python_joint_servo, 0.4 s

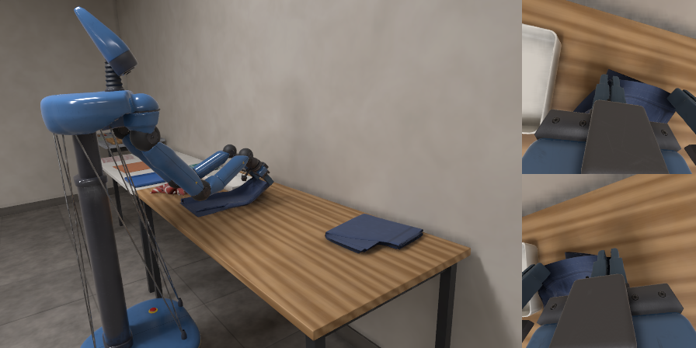R joints -17 34 81 -6 -75 18, 741 -40 105, 66 9 -75, 1 -99 -10, 9. L joints -11 32 86 -4 -76 14, 738 100 106, 67 -7 -74, 1 -99 11, 7. Torso joints 582. Base. Camera -246 -1666 628, 48 84 -24, 86 -51 -5
right.servo_j([-0.295, 0.601, 1.418, -0.112, -1.303, 0.311])
right.gripper.move(0.009)
left.servo_j([-0.194, 0.552, 1.502, -0.062, -1.324, 0.240])
left.gripper.move(0.007)
torso.move(0.582)
base.move(0.000, 0.000, 0.000)

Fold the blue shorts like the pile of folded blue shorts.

right.servo_j([-0.295, 0.591, 1.444, -0.113, -1.306, 0.306])
right.gripper.move(0.007)
left.servo_j([-0.199, 0.548, 1.519, -0.069, -1.330, 0.248])
left.gripper.move(0.008)
